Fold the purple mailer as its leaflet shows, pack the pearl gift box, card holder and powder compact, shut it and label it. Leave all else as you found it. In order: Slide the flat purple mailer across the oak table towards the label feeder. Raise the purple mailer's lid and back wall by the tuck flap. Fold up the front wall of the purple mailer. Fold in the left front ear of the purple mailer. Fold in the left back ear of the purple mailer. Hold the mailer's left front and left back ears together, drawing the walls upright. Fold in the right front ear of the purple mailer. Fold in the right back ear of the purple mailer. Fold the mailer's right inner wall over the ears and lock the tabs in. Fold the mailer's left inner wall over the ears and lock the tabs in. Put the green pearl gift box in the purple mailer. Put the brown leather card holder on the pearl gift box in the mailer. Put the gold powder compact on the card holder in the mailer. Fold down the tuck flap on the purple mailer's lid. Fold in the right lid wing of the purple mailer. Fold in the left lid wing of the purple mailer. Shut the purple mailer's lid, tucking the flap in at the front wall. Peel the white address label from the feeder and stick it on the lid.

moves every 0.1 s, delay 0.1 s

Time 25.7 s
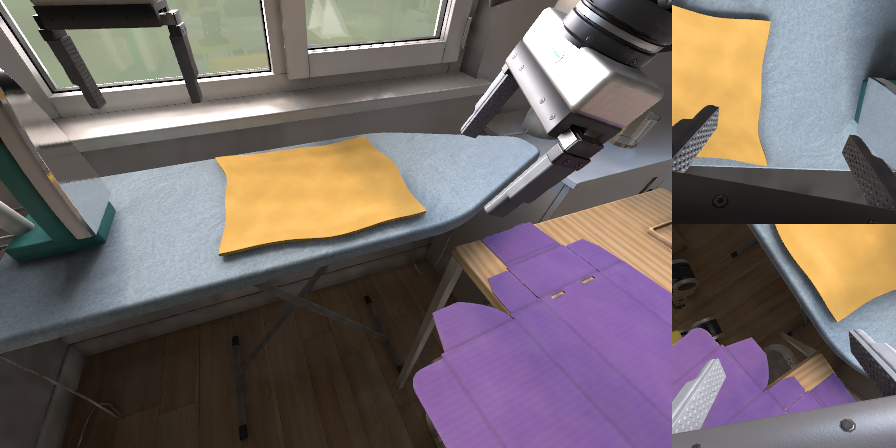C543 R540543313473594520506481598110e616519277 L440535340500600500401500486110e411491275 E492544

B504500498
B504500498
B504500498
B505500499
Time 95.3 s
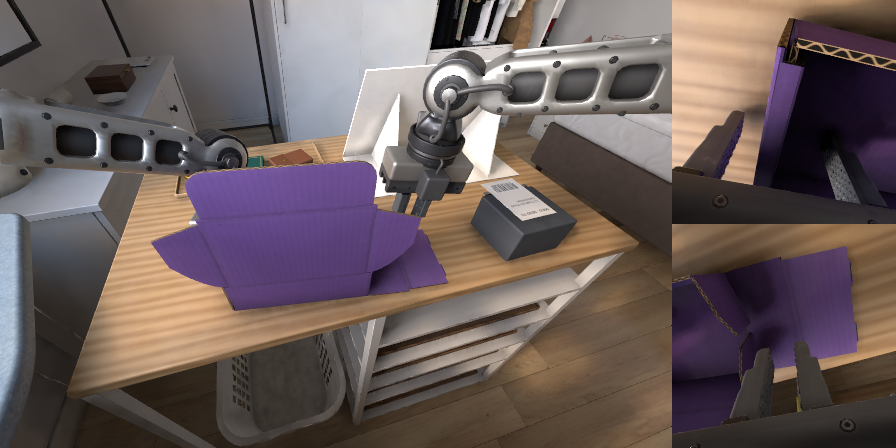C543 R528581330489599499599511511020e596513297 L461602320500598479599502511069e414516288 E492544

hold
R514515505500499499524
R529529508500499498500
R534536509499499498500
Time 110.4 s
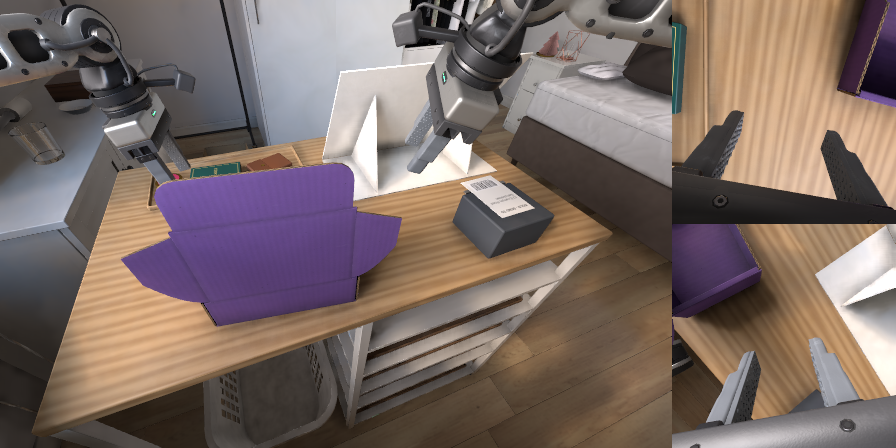C543 R529554339473593526508475597044e606511287 L432573349517598504524500403070e400516278 E492544

R502500499 L487500492500497500500 B500500483
R502500499 L486500492500497500500 B500500482
R502500500 L485500491500497500500 B500500481
R502500500 L484500490499497500500 B500500481
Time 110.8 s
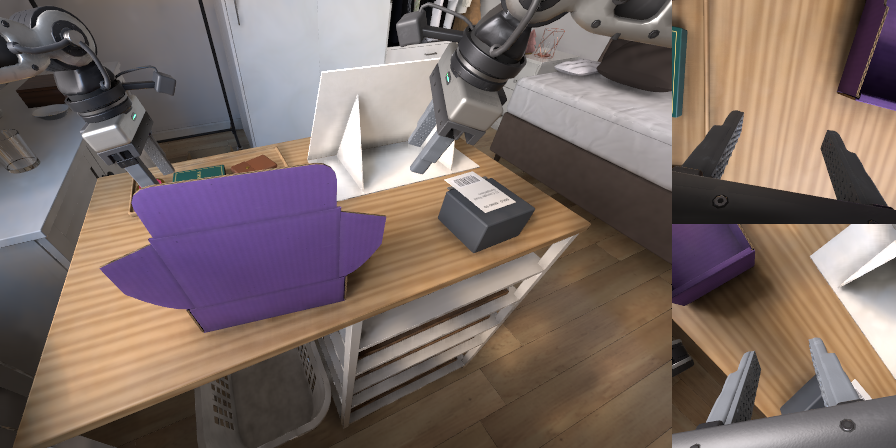C543 R530554339473593526508475597044e606511286 L426572346517598505529500404070e395516274 E492544

R502500500500501500500 L483500490499496500500 B500500480
L483500489500496500500 B500500479
R501500499 L483500489500496500500 B500500478
R502500499 L482500488500496500500 B500500478
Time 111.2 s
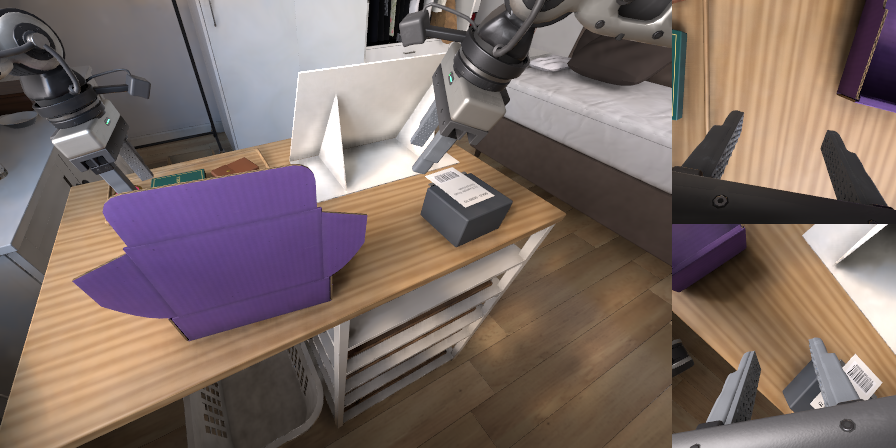C543 R530554339474593526509475596044e606511287 L419572342517598506533500406070e390516269 E492544

L482500487500496500500 B500500477
R501500500 L482500486500496500500 B500500477
L481500486500495500500 B500500477
R501500500500501500500 L481500485500495500500 B500500476
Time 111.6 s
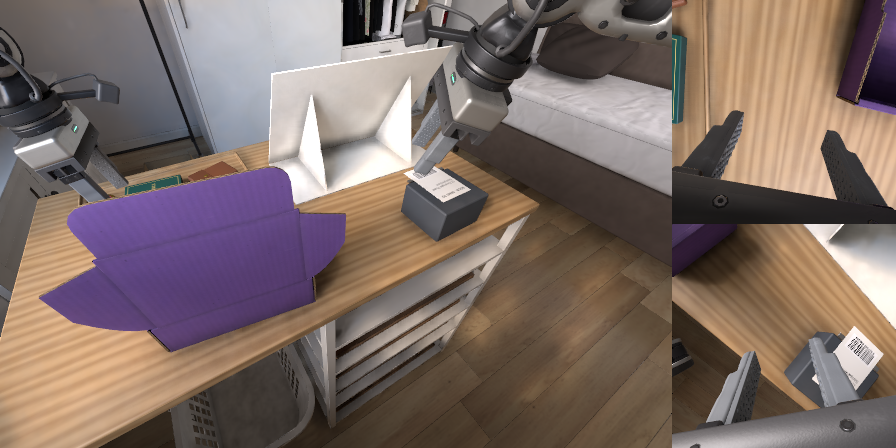C543 R531554338474593526509475596044e607511286 L410572336516598507540500408070e384517262 E492544

L481500485500496500500e490497482 B500500475
R501500500 L482500484499496500500e491497483 B500500475
L481500484499495500500e490502481 B500500476
L481500483500495500500 B500500476
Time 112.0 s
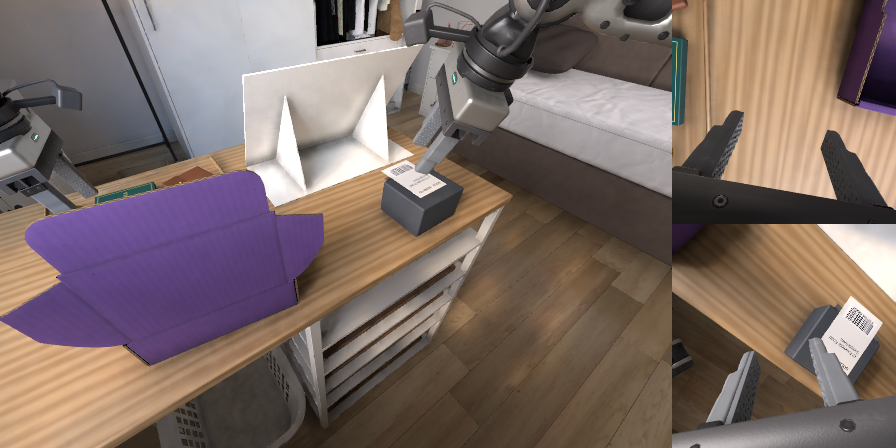C543 R531554338474593527510475596044e607511285 L402573329516598508546500411070e379517254 E492544

L481500482500495500500 B500500475
R501500499 L482500482500495500500 B500500475
L482500482500495500500 B500500475
R500500500 L482500481500495500500 B500500475
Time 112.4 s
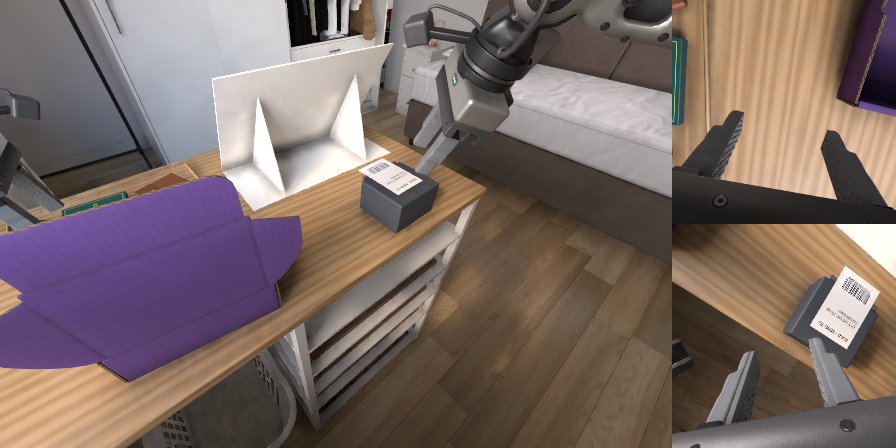C543 R532554338474593527510475596044e608511285 L394573321515598509553500415070e375519244 E492544

L483500481500495500500 B500500475
L483500481500495500500 B500500476
R499500500 L483500481499495500500 B500500476
L484500480499495500500 B500500476
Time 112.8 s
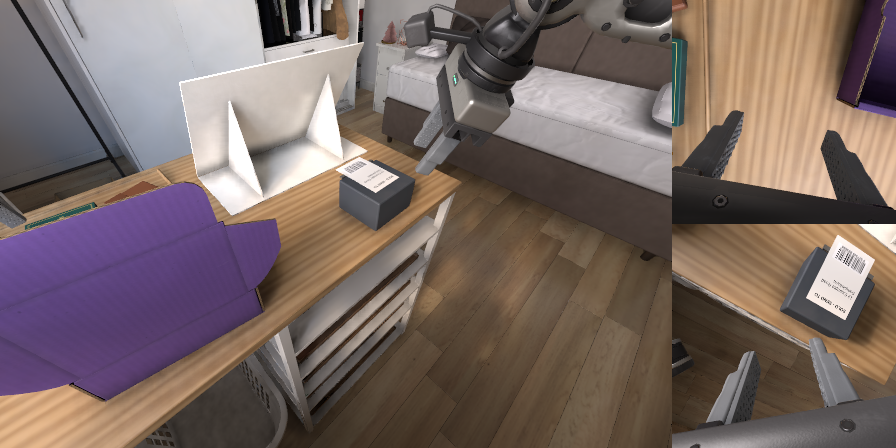C543 R531554338474593527510475596044e608511285 L386573313514598511559500420070e372522235 E492544

L485500480500496500500 B500500477
R499500500 L485500480500496500500 B500500478
L485500481500495500500 B500500478
R499500501 L487500481500495500500 B500500478
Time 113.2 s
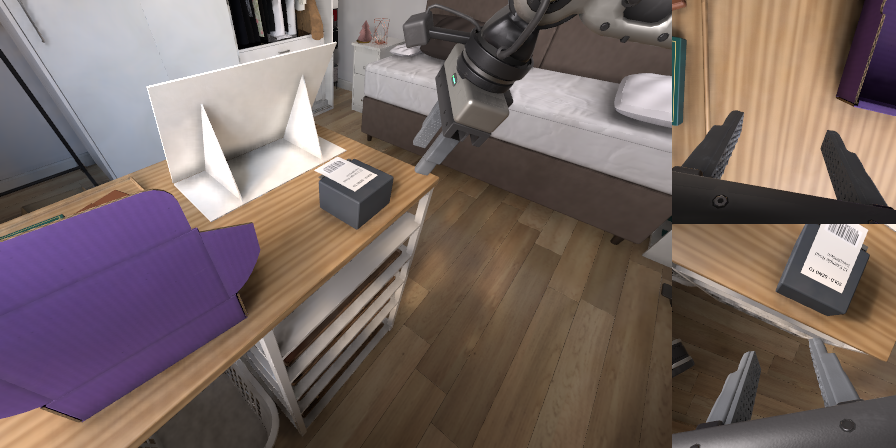C543 R531554338474593527510475596044e607511286 L380573304514598511565500424070e371525226 E492544

L488500481500496500500 B500500479
R499500500500499500500 L488500481499496500500 B500500480
L488500482500496500500 B500500480
R499500500 L489500483500496500500 B500500481
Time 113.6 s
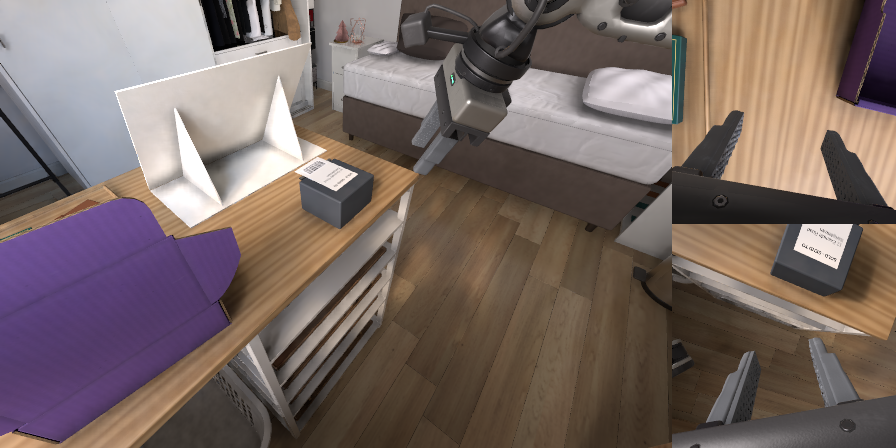C543 R531554338474593526509475596044e607511286 L374573296513598512570500428070e371528218 E492544

R498500501 L490500483500496500500 B500500482
R498500501 L490500483500496500500 B500500483
R498500500 L490501483499496500500 B500500484
R498500500500499500500 L492500484499497500500 B500500485
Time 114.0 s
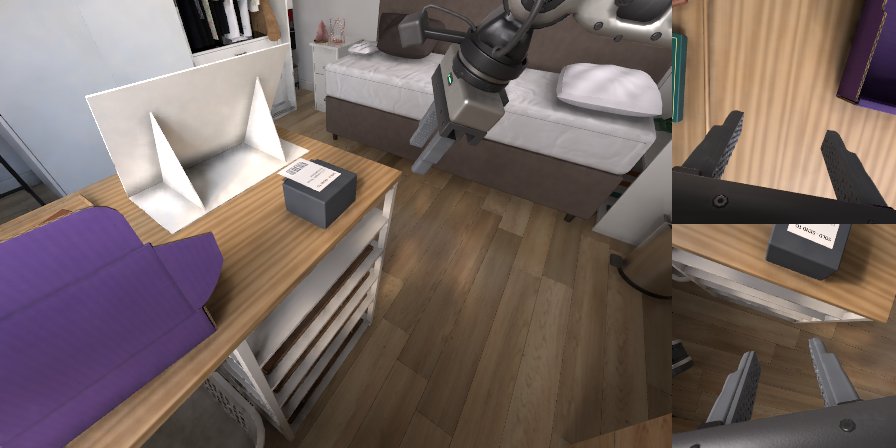C543 R530554339474593526509475596044e606511287 L370573289512598513574500432070e371531211 E492544

R498500501 L493500485500497500500 B500500486
R498500501 L493500486500497500500e503509489 B500500486
R498500500 L493500487500497500500e503511489 B500500487
R498500500 L494500487500498500500 B500500489
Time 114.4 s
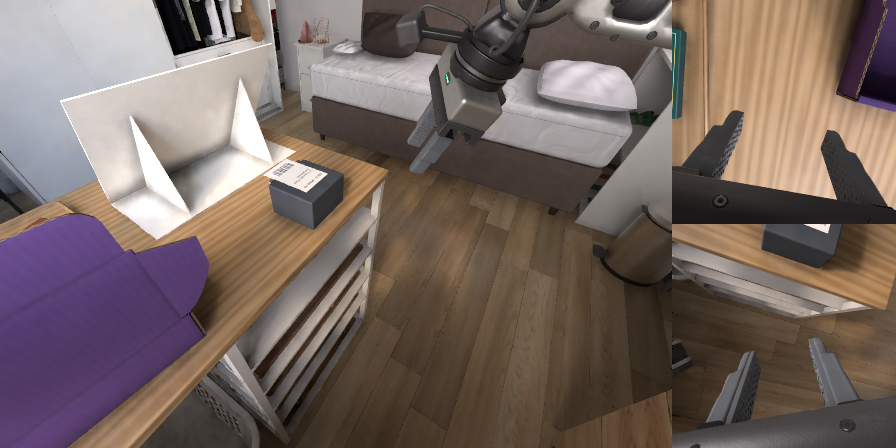C543 R529554339473593526508475597044e606511287 L366572282512598514577500436070e372535205 E492544

R498500500500499500500 L494500488500498500500 B500500491
R498500501 L495501489500498500500 B500500491
R498500501 L496501490499498500500 B500500492
R498500500 L496500491499498500500 B500500494
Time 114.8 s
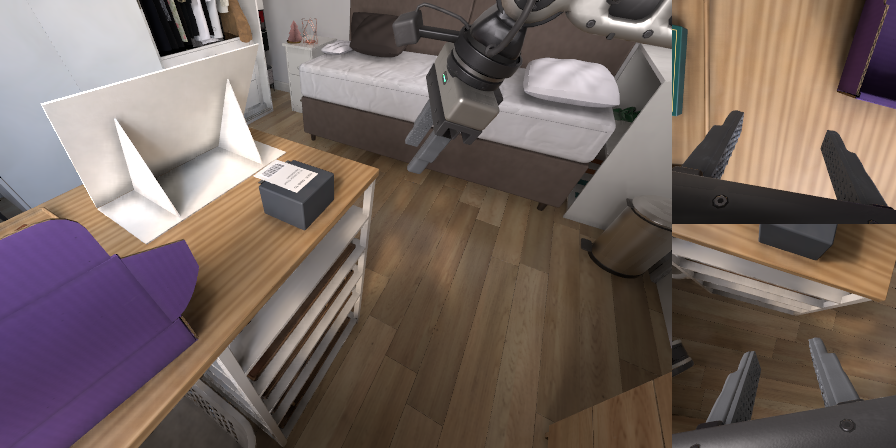C543 R528554339473593526508475597044e605511288 L364572277511598514579500439070e373537201 E492544

R497500500 L497500493500498500500 B500500495
R497500501500499500500 L497500494 B500500496
R498500501 L498500495500499500500 B500500497
R498500500 L498500496
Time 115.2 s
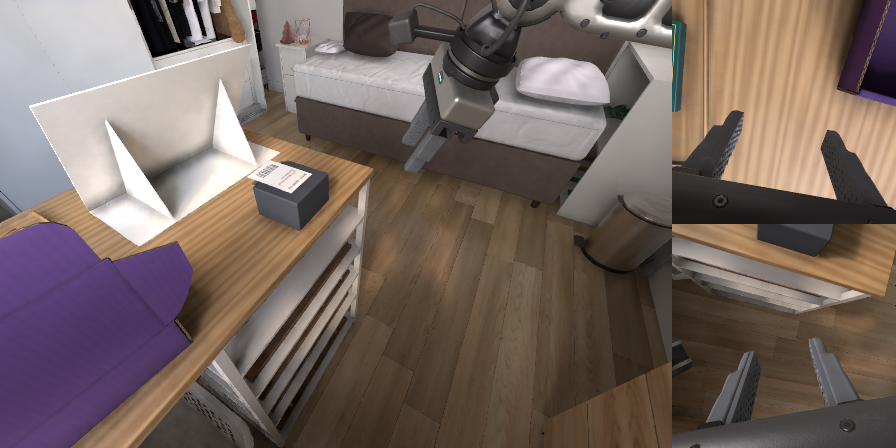C543 R527554339473593526507475597044e604511289 L363572274511598514580500441070e374538199 E492544

R497500500 L499500497500499500500
R498500501500499500500 L499500497
R499500501 L499500498
R499500500
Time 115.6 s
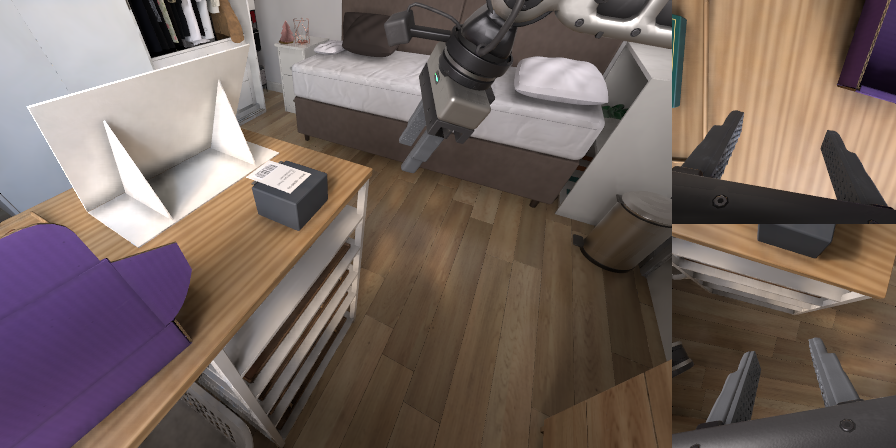C543 R526554339473593525506475597044e603511289 L362572272511598514581500442070e375539198 E492544

hold
hold
L500500500
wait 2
E506500
E527500
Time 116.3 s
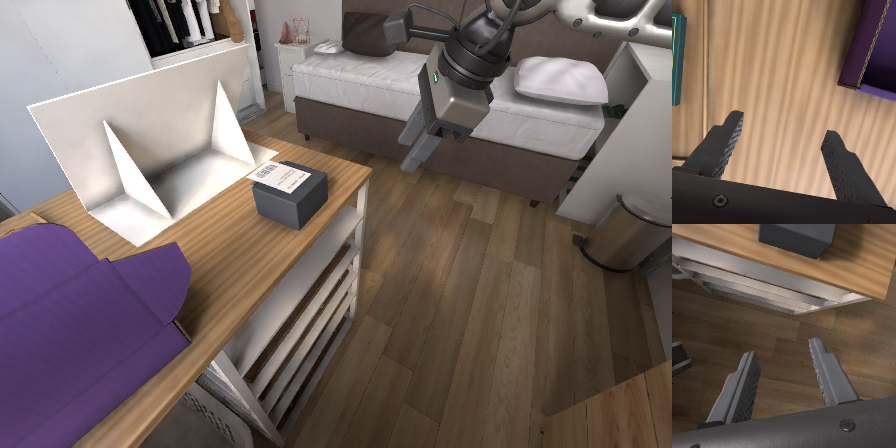C543 R526554339473593525506475597044e603511289 L362572272511598514581500441070e375539198 E492544

E558500
E586500
E599500
E590500
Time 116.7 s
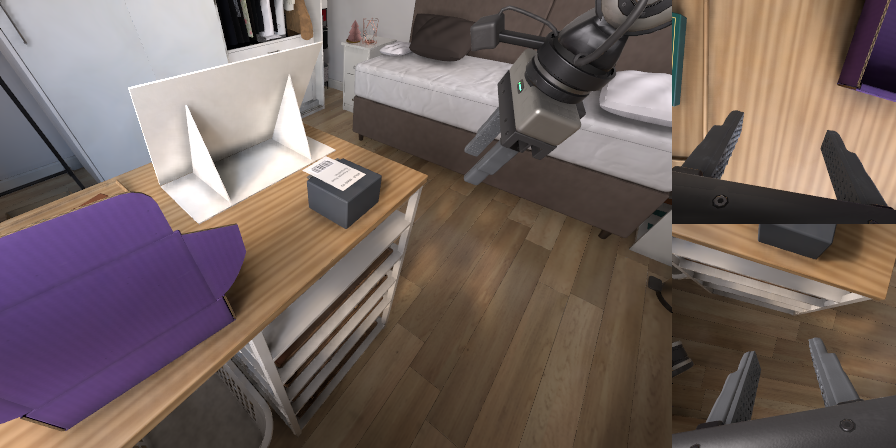C543 R559554326482593532535475590044e618511255 L383572312514598510560500420070e372539237 E510544

E562500
hold
hold
hold
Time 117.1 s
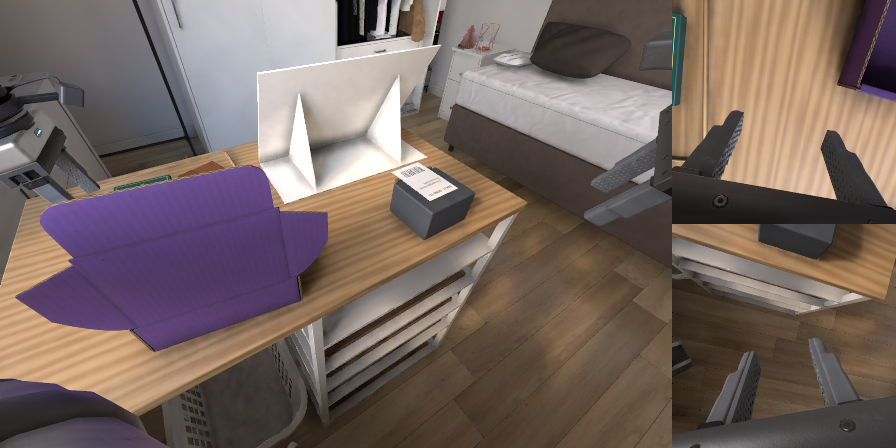C543 R579554312489593536553475581044e621511230 L404572335516598507541500409070e377539264 E522544

hold
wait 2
L493507520500500500537
L487513540
L485516548
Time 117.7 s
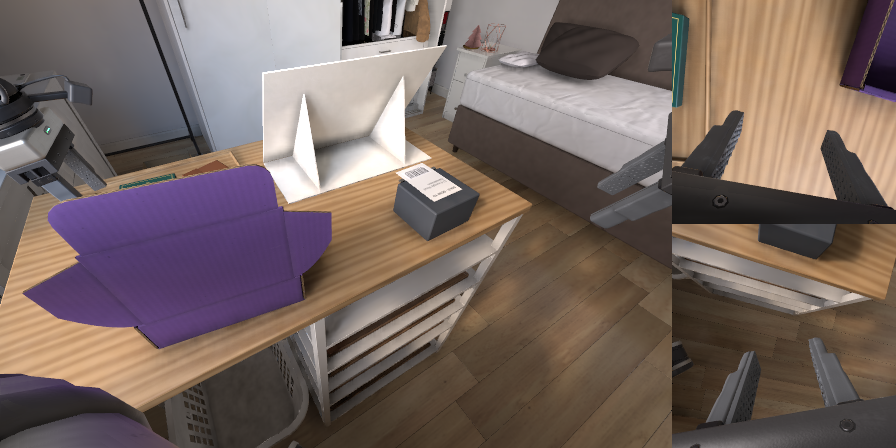C543 R580554311489593536554475581044e621511230 L402574341517598507541500409096e379535271 E522544

L485516547
L484516547
L484515547
L486513542501500501500
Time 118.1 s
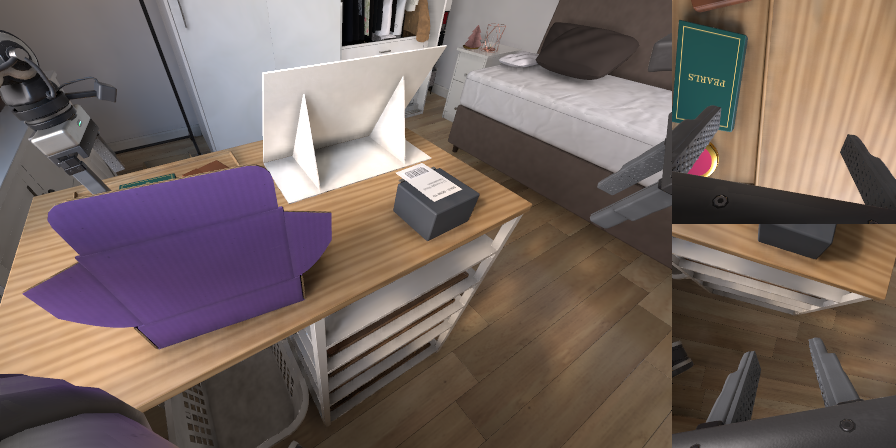C543 R580554311489593536554475581044e621511229 L395581362517598506541499409107e387527288 E522544

L488511536
L490510530
L495507518
hold
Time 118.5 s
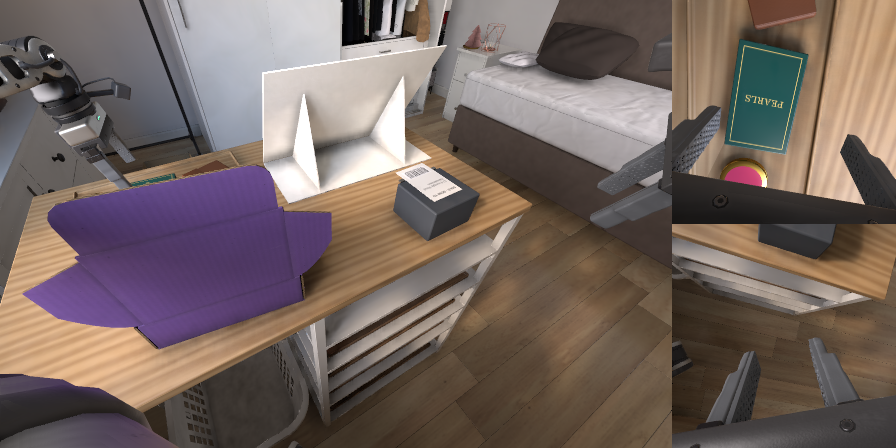C543 R580554311489593536554475581044e621511229 L391586376516598507541499409107e398526302 E522544

hold
hold
L499517503500499500488
L499532506500498500500
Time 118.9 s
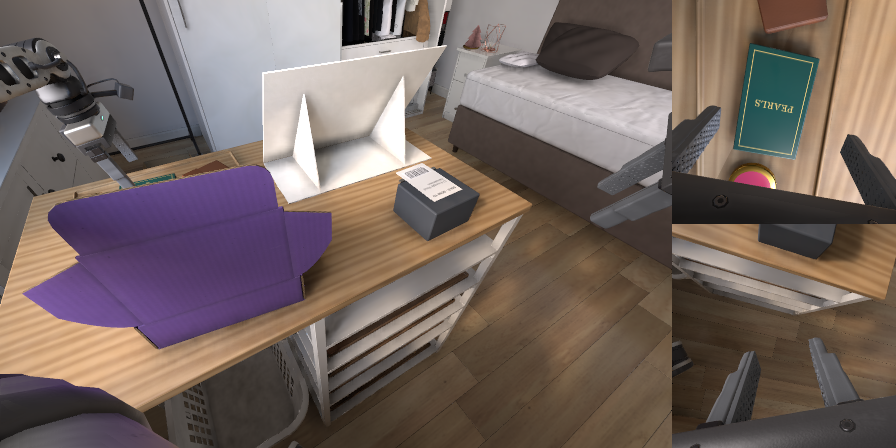C543 R580554311489593536554475581044e621511229 L391587377516598507541500409107e399527303 E522544

L499534505500498500500
L500525502
L500513500
L500504500
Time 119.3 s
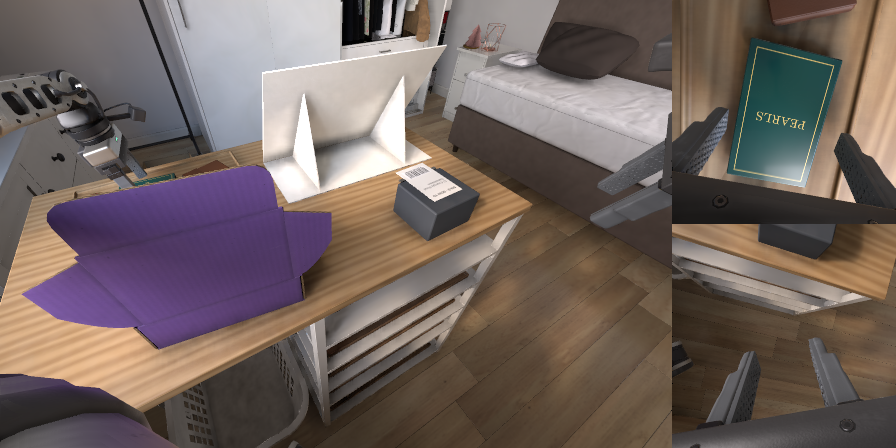C543 R580554311489593536554475581044e621511229 L390599378516598507543500410095e402532306 E522544

hold
hold
L500500499500500500471
hold
hold
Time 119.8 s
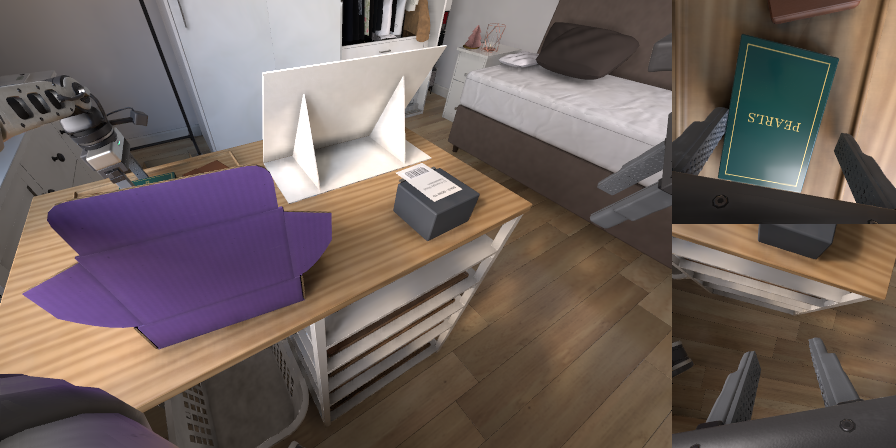C543 R580554311489593536554475581044e621511229 L390600378516598508543500410093e402532306 E522544

hold
hold
hold
L500488500
L501474500
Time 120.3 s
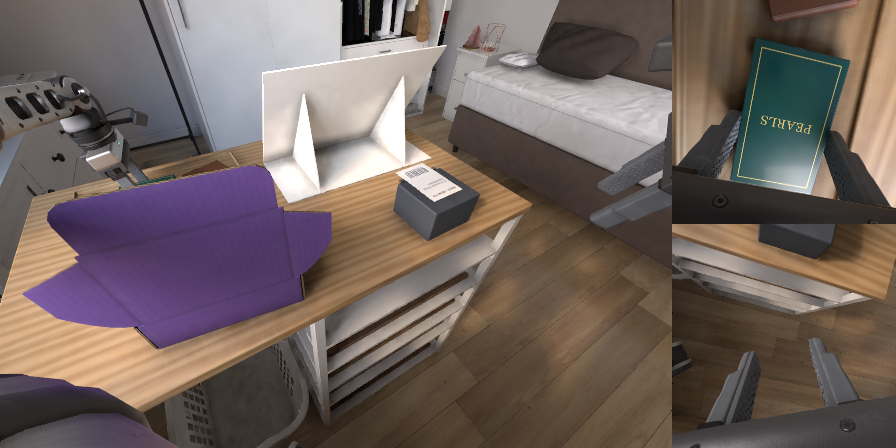C543 R580554311489593536554475581044e621511229 L390598378516598507543500410073e401531305 E522544

L502458499
L505450495
L514462486
L523480477500501500500
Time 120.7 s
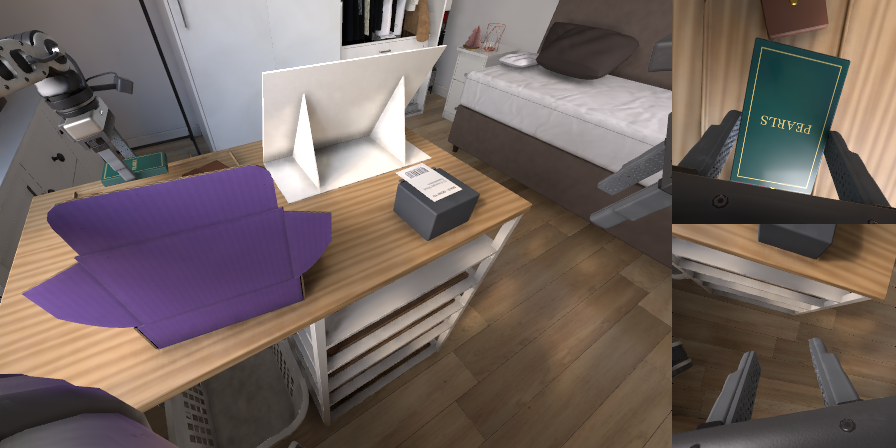C543 R580554311489593536554475581044e621511229 L393580375516598508543500410073e395524299 E522544

L529490471
L535495465499501499500
L541499460499502499500
L544501457
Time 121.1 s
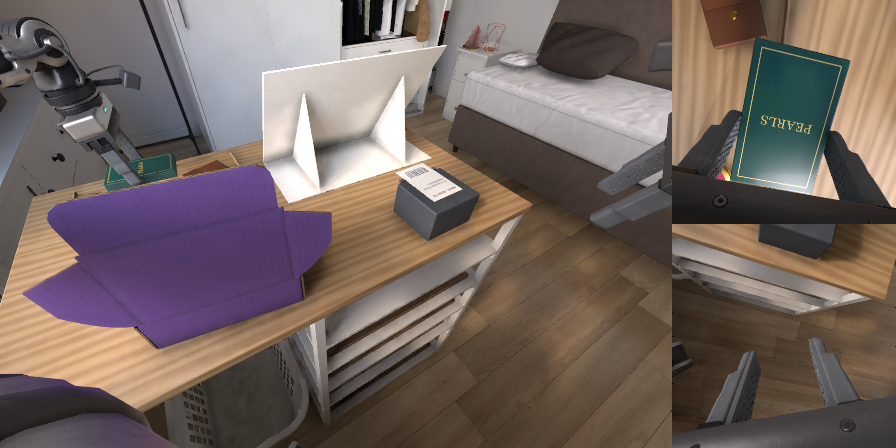C543 R580554311489593536554475581044e621511229 L408577360515599508541501409073e385528286 E522544

L544501456
L544501457499501499500
L544501457499502499500
L544501456
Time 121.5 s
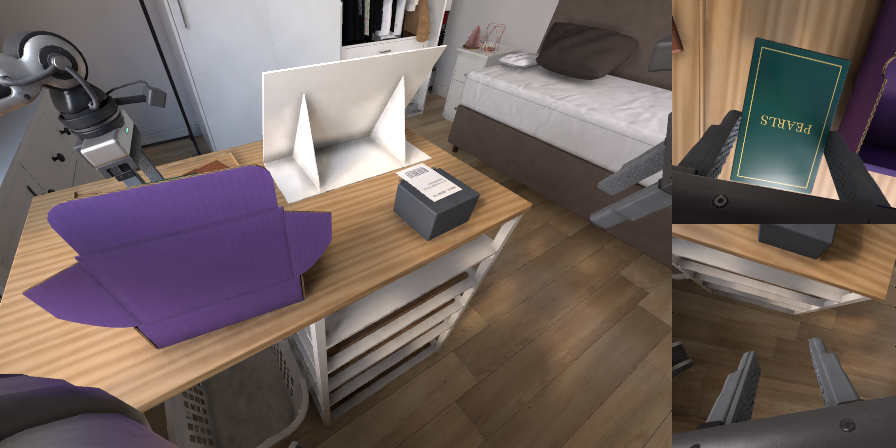C543 R580554311489593536554475581044e621511229 L427578342516598508540501408073e381531277 E522544

L544501457499502500500
L545501457e500503499
L543504458499502499500
L537516464
